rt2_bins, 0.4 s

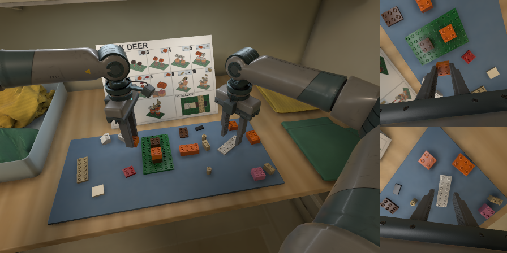R 620 -368 52, 0 0 -100, -78 -63 0, 48. L 619 -45 74, -1 0 -100, -97 23 1, 31. Camera 94 -183 585, 74 -7 -67, -10 -100 -1

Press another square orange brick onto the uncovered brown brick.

0 128 128 128 128 128 128 160 142 89 119 129 127 177 255
